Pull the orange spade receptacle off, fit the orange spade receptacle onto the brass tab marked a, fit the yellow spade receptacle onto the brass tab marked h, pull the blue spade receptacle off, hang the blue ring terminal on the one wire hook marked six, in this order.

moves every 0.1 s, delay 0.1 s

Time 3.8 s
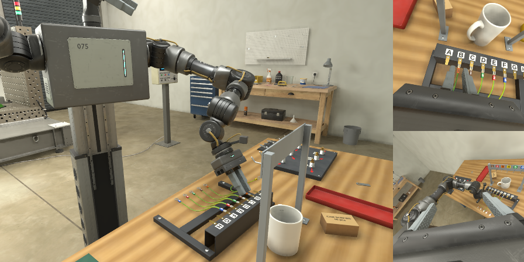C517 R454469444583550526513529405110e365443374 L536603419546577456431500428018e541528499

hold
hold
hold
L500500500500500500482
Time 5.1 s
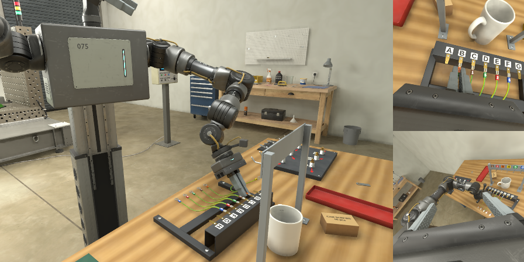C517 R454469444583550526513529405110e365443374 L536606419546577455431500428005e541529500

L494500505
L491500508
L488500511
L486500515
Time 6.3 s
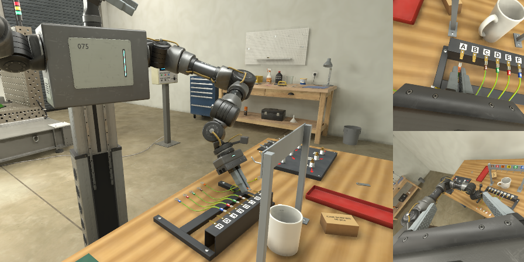C517 R454469444583550526513529405110e365443374 L539606427546577455431500428005e544528508

hold
L500501499
hold
hold
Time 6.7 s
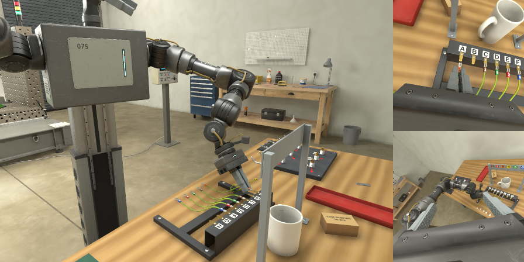C517 R454469444583550526513529405110e365443374 L539606426546577456431500428005e544528507

hold
hold
hold
hold
L502500499
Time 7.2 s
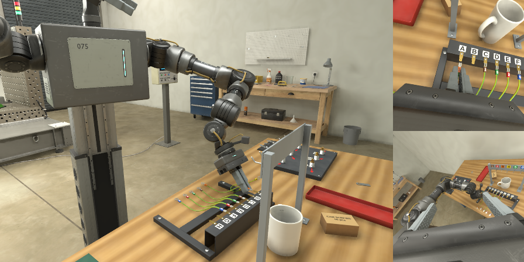C517 R454469444583550526513529405110e365443374 L539606426546577455431500428005e544528507

hold
L503500498
L502500498
L502500497
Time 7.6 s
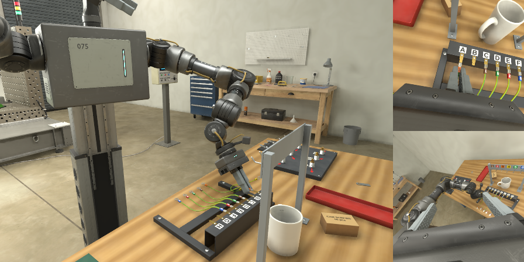C517 R454469444583550526513529405110e365443374 L540606426546577455431500428005e544528507

L503500497
L503500497
L503500497
L503500497
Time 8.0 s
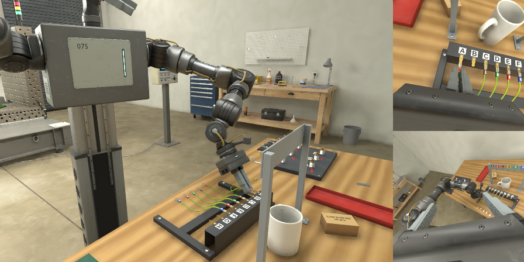C517 R454469444583549526513529405110e365443374 L540606425546577456431500428005e544528507

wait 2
L505500495499500499500
L507500494
L509499492499500499500
L510499490
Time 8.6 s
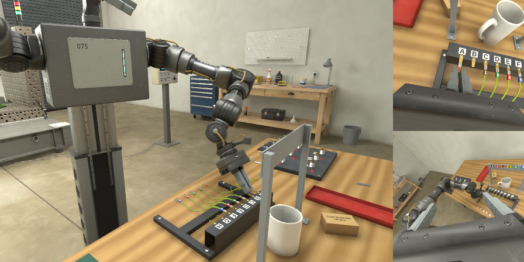C517 R453468444583549526513528405110e365443374 L541606425546577455430500428005e544528507

L512499489
L512499488498499498500
hold
L509499492
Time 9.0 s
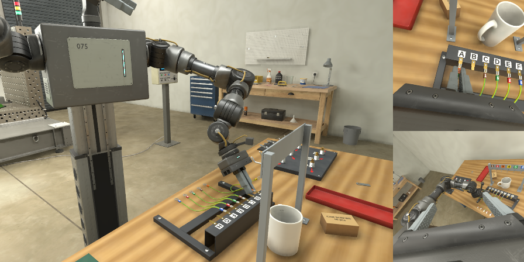C517 R453468444583549526513528405110e365443374 L542606424546577455430500428005e544528506

hold
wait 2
L506499494
L504499497499499500500
L501499499
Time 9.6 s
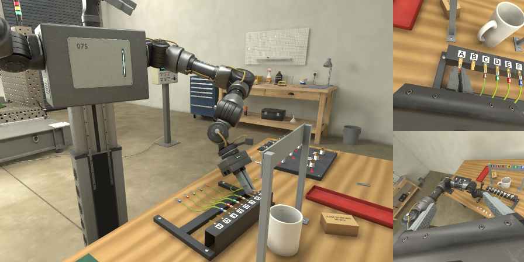C517 R453468444583549526513528405110e365443374 L542606424546576455430500428005e544528506

L498499501500500500500
L498499502
hold
hold
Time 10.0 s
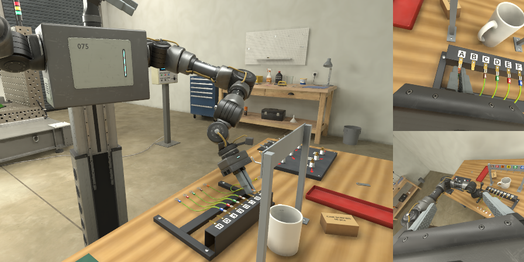C517 R454469443583550526513529405110e365443374 L542606424546577455431500428005e544528507

L499500501500500500515
L499500500
hold
L500499500
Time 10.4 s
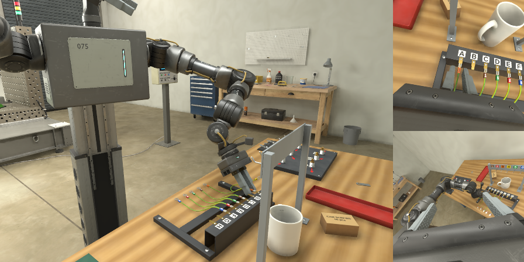C517 R454469444583550526513529405110e365443374 L542606424546577455431500428020e544528507

L500494500
L499487501e502491498
L499479501
L498475502
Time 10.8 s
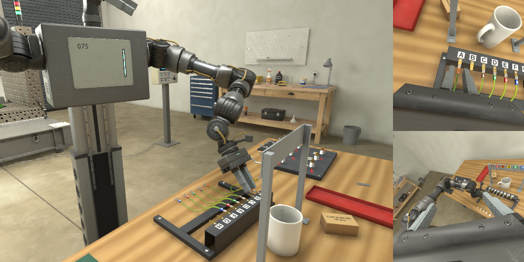C517 R454469444583550526513529405110e365443374 L541601424546577455430500428020e544525506

L496475505500496504500
L494478509500492509500
L495489512501485515500
L497499514501479520500e501491495
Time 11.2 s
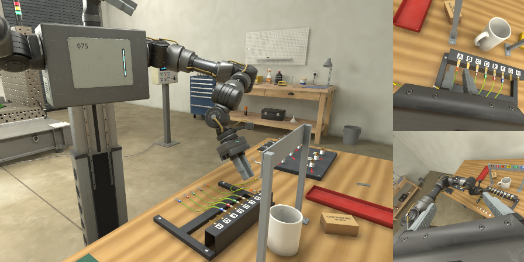C517 R454469444583549526513529405110e365443374 L540593428542581459438493422020e545521506

L497505514502475522500e502484492
L497505515503473521500e502476489
L497504514504472518500e501472485
L497504514505471517500e499476485
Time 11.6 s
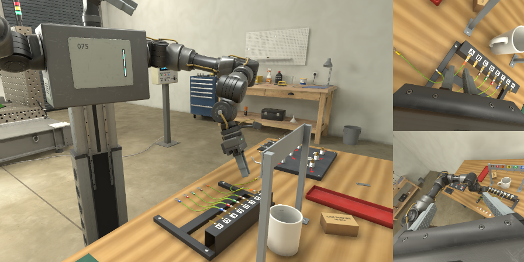C517 R454469444583550526513529405110e365443374 L538595433529592474474482405020e546513502

L497504514505470515500e498478485
L497504514506469513500e497481485
L498504514506469511500e496484485
L498503513507470510500e495485484
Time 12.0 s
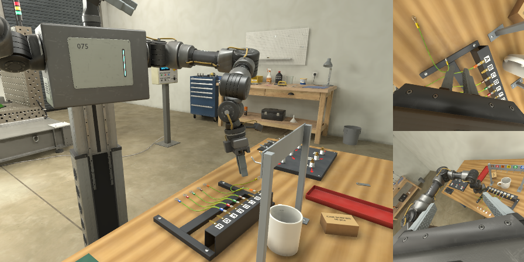C517 R454469444583549526513529405110e365443374 L537597439518598491518488402020e545505496

L498503512507472508500e495487486
L497502510506475506500e495490487
L498501507504481504500e497493492
L499501505503488503500e498495494
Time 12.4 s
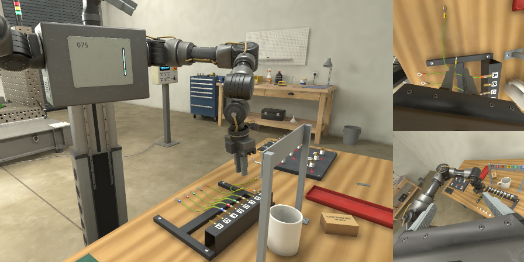C517 R454469444583550526513529405110e365443374 L537598443511599503549498413020e544502492

L500500503502494501500e499498496
hold
L500500500500500500500
hold
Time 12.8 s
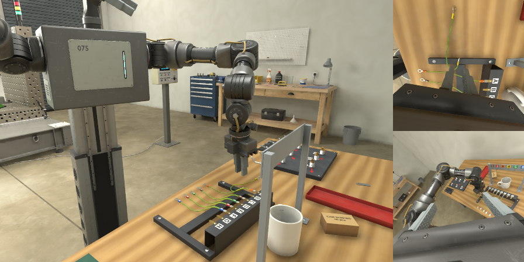C517 R454469444583550526513529405110e364444374 L537598444509599506556500417020e543501491

hold
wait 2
L502506502499500501500
L504512504499500502500
L507521507498499504500
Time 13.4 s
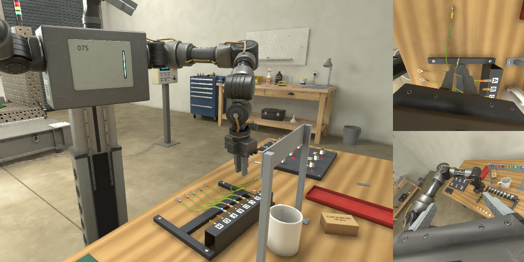C517 R454469444583549526513529405110e364444374 L537599444508600505555500417020e544502492

L509526507497499504500
L508524506497500504500
L506518504498500502500
L502513502
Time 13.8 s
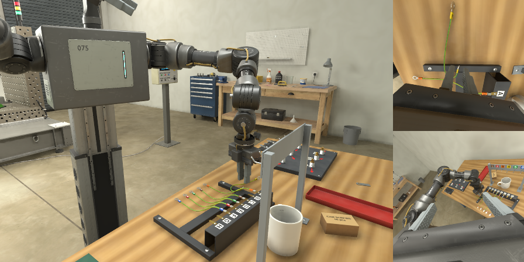C517 R454469444583550526513529405110e364444374 L540608446502600502556500417020e545508496

L500511500
L499510500
L500509500
hold
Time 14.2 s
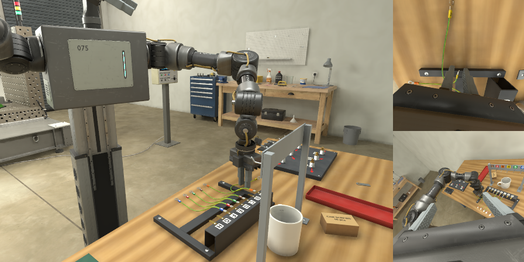C517 R454469444583549526513529405110e364444374 L540612446502600502556500417020e545510496

L500502500
hold
hold
hold
L500500500500500500480
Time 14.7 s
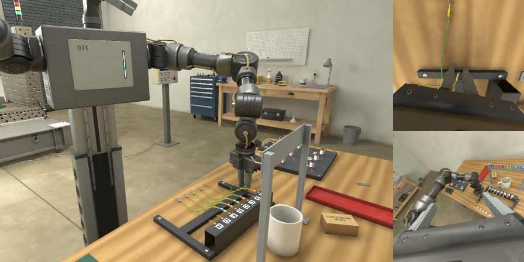C517 R454469444583549526513529405110e364444374 L540614446503600502556500417020e545511496

L500500500
hold
hold
hold
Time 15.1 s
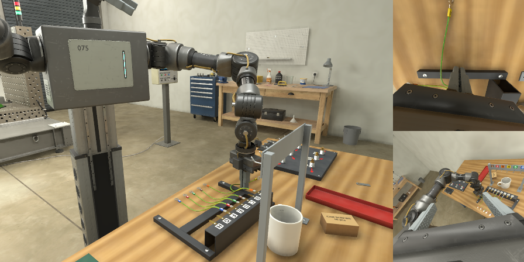C517 R454469444583550526513529405110e364444374 L540614446503600502556500417003e545511496

hold
hold
hold
hold
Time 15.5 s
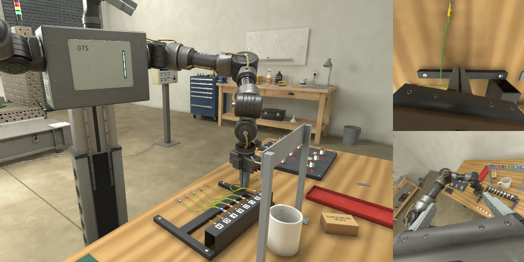C517 R454469444583550526513529405110e364444374 L540614446503600502556500417003e545511496

hold
L500497500
L500492500
L500486500
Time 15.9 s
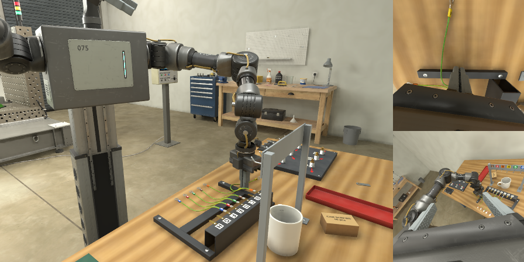C517 R454469444583550526513529405110e364444374 L540613446503600502556500417003e545511496

L500481500
L500471500
L500459500e504472505
L500446500e504464507
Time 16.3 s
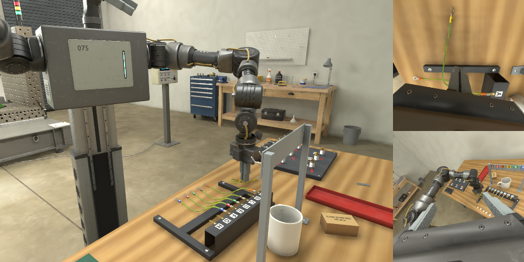C517 R454469444583550526513529405110e364444374 L540604446503600501556500417003e546507498

L500437500e501452505
L499432500500501501500e499446507
L498430499e495443506
L491437493497506501500e495453509
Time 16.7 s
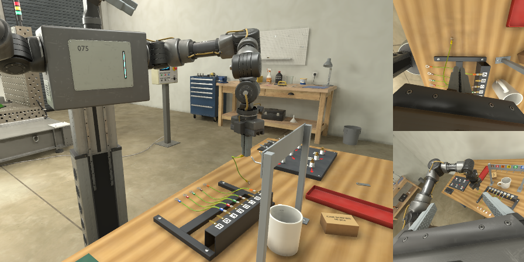C517 R454469444583549526513529405110e364444374 L540579446502600501555499417003e547489501

L479448483491514502500e496467510
L469465476487521503500
L466479473486523503500
L470489476487521503500
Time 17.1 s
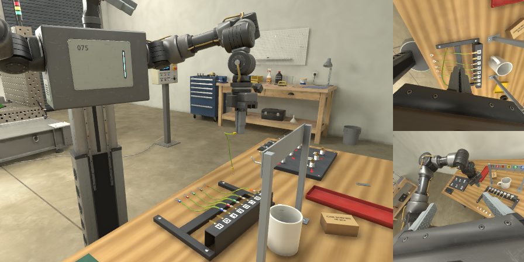C517 R454469444583549526513529405110e364444374 L530560438498599486534487407003e545475505

L479494483490515503500
L489497491494508502500
L495499497
hold
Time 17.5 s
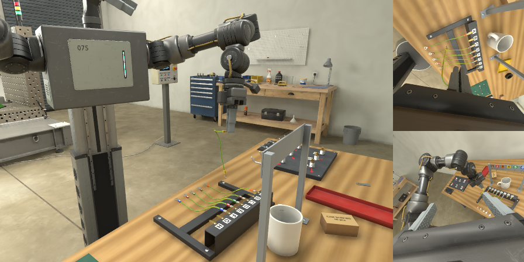C517 R454469444583550526513529405110e364444374 L524558433493597477521479404003e546476506

hold
hold
hold
hold
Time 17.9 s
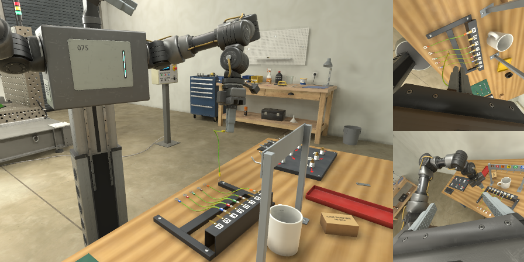C517 R454469444583550526513529405110e364444374 L524558433493597477521479405003e546476506

hold
hold
hold
hold
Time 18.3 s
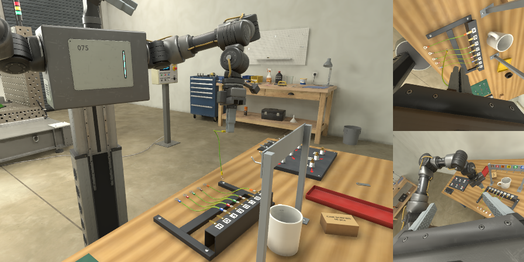C517 R454469444583550526513529405110e364444374 L524558433493597477521479405003e546476506

hold
hold
hold
hold
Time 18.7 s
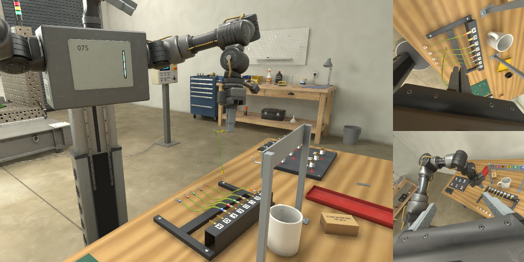C517 R454469444583550526513529405110e364444374 L524558433493597477521479405003e546476506

hold
hold
hold
hold
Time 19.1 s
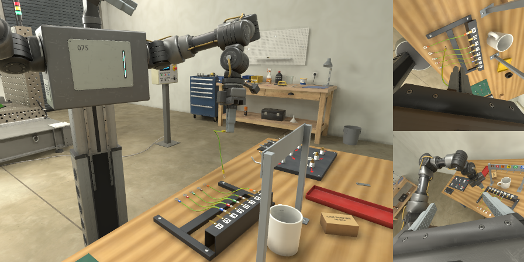C517 R454469444583550526513529405110e364444374 L524558433493597477521479405003e546476506

hold
hold
hold
R501505498500501500460 L496501496499503500500
R504512495501502501460 L490503491497508501500
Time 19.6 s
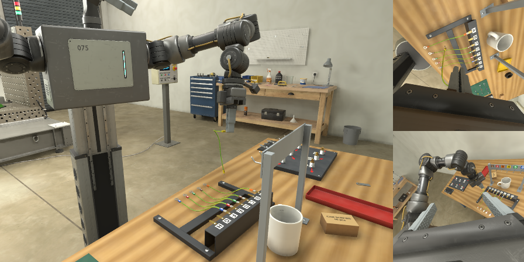C517 R454469444583550526513529405110e364444374 L524558433493597477521479405003e546476506

R508523489502504502460 L479507483495515503500
R512534483502507502500 L470510477492522505500e499511489
R517546477502509503460 L462512472488527506500e499516487
R520554475503510503460 L458511469485529506500e500519488
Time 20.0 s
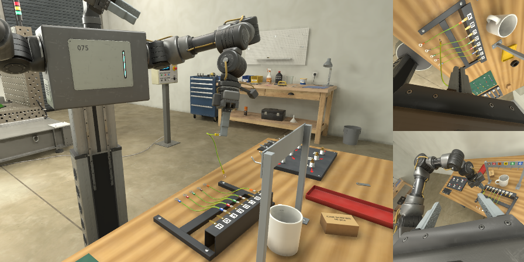C517 R458479439583551521505531405073e370450371 L515561426483595472499471404003e545480501

R521558473504511504460 L455509469483529506500e499522486
R520559473504512504468 L456507470481528505500
R520559472503512504500 L456504471479528505500
R520558473503512503500 L458503472477526505500
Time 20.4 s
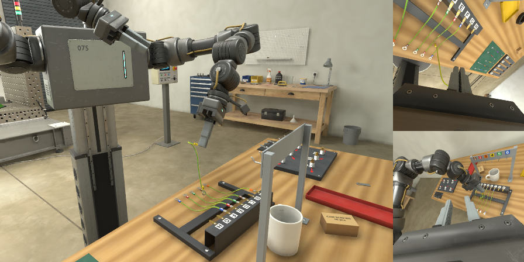C517 R466502428583555511489536407020e380465367 L498565413464585461467449420003e545489495

R520558473503512503500 L466510473475521508500
R520559472503512504500e517546493 L477521475474515511500
R521560472503512504500e515549495 L493536478475508515500
R522560472503512504500e512550497 L507544481478503517500
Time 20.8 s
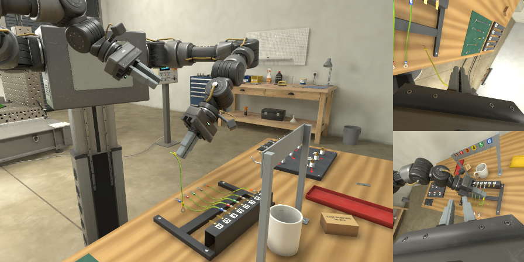C517 R473522419582558502475539411020e386478364 L486569404446568451455427448003e545501494

R521559473503512503500e509551498 L517541482485500514500
R520558473504512503500e506550499 L519530482490499509500
R519558472504512503500 L520519479495499504500
R518559472504512503500 L520516479
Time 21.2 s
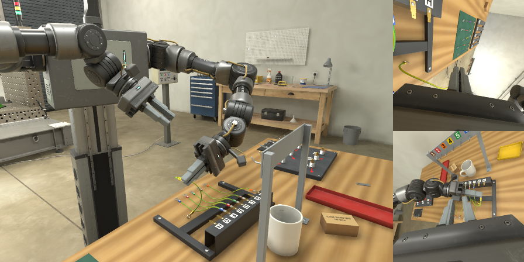C517 R483549407577563491457541420020e390504364 L492585395434543439469410469003e541525495

R520557472503511503500 L519509480
R520557473503511503500 L514508487
R517550476503510503500e504532509 L508504494
R514541480502509502500e506523509
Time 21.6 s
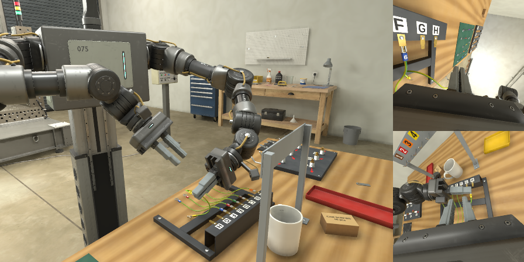C517 R491573396572567483444542429020e392520367 L498589388434543439470410469003e538527490

R510528486501506501500
R506518492501504501500
R503507495 L500500500
hold
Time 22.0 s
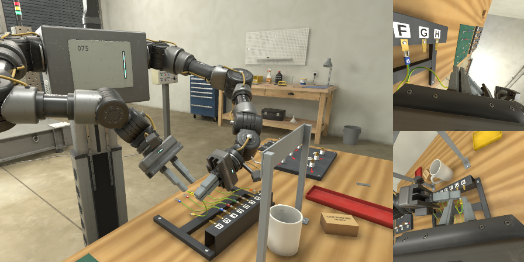C517 R494583392569569479437542434020e394524369 L499589388434543439470410469003e538527490

hold
R500499500
hold
hold
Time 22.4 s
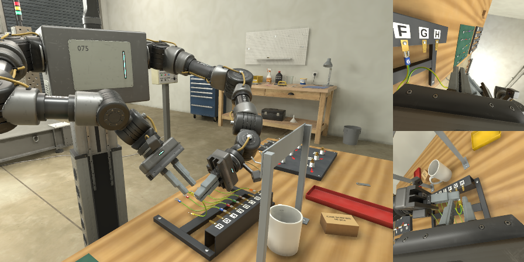C517 R494584391569570479437542435020e394525369 L499589388434543439470410469003e538527489

hold
hold
hold
R501505502
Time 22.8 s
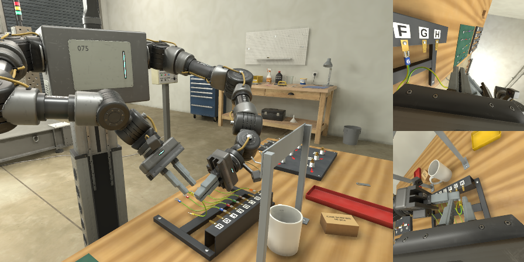C517 R494584391569570479437542435020e394525369 L499589388434543439470410469003e538527489

R502510504
R502513505
R503511504
R503510503
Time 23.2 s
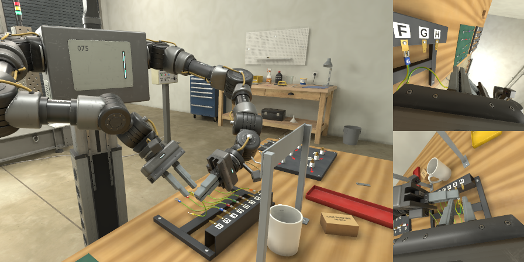C517 R495587392569570479437542435020e394527370 L499589388434543439470410469003e538527490

R502509503
R501505502
hold
hold
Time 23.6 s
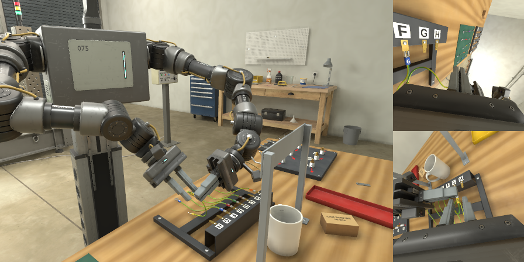C517 R496590393569570479437542435020e395529372 L499589388434543439470410469003e538527490

hold
R500500500500500500480
hold
hold
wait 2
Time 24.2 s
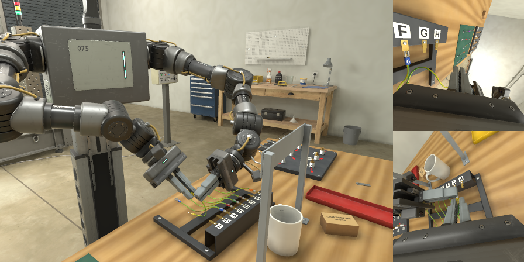C517 R496590393569570479437542435006e395529372 L499589388434543439470410469003e538527490

hold
hold
hold
L500500500500500501514
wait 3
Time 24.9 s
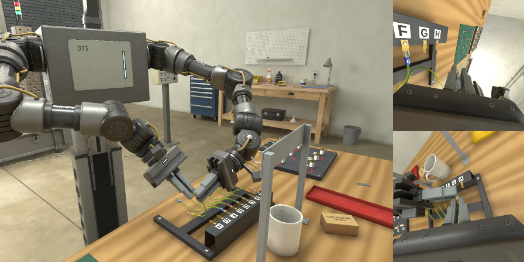C517 R496590393569570479437542435005e395529372 L499589388433543439471410469017e538527490

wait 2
L502498502
L506496505
R500502500499500501500 L514495510500499500500
R501505499497500503500 L523496517500497500500
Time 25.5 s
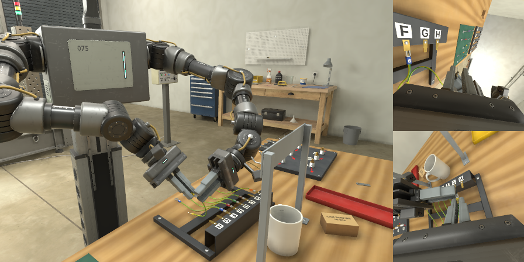C517 R496590393569570479437542435005e395529372 L500588389433543439471410469017e539526490

R503510499494500506500 L530501522500494500500
R506516499490500509500 L533509525499491500500
R507521499488500511500 L528512521499491500500
R507522498487500512500 L520511515500493500500
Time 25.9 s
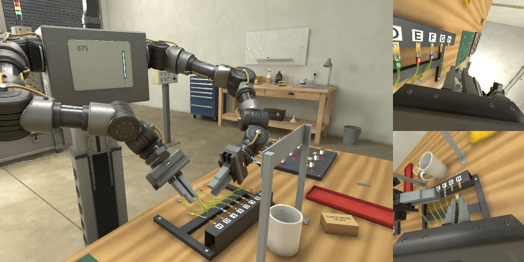C517 R498595393562573472434530431005e404529377 L512590398440542432473409467017e544527504

R505521497487501513500 L510505508
R504521497488501513500 L503502503
R505516497490500510500
R506510496493500506500
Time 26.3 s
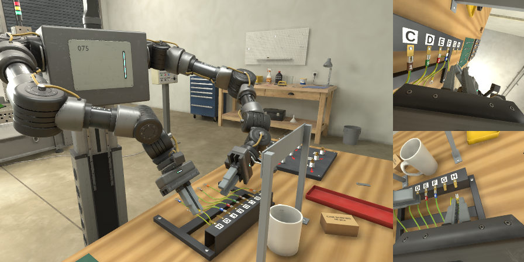C517 R500603392551576460431509428005e413530385 L516591401443542430475409466017e544528506

R506504495 L500500500
R505501495499500501500
R504500496
R502500497
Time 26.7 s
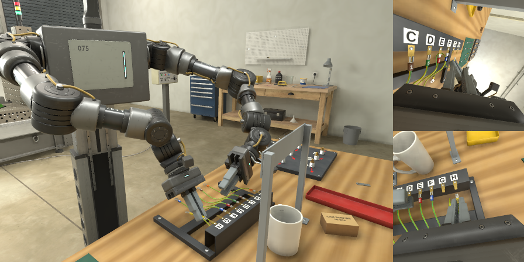C517 R502606390546576455431500428005e418530389 L516592401442542430475409466017e544528506

L500500500
R500499500
hold
hold
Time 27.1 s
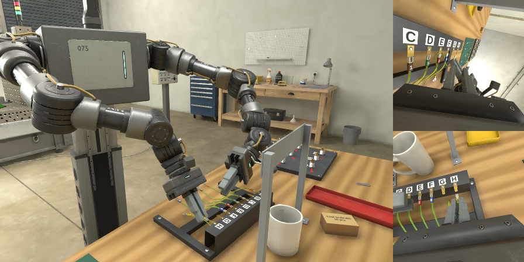C517 R503606389547576455431500428005e418530389 L516592401442542430475409466017e544528506

hold
hold
R501499498
R502499497
